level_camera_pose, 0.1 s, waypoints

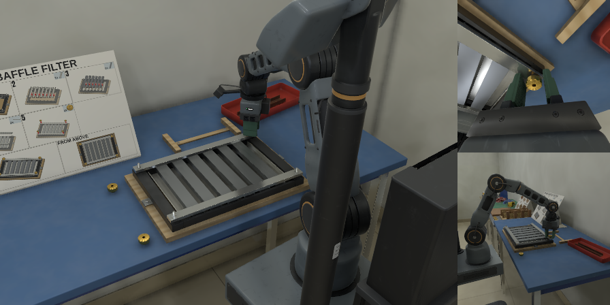R 71 716 1194, 0 100 -1, 20 1 98, 33. Base. Camera 766, 1 56 83, 100 -1 0
R518679548500600499520501598033 B500500500

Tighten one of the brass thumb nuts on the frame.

R518679549500600499452501588033
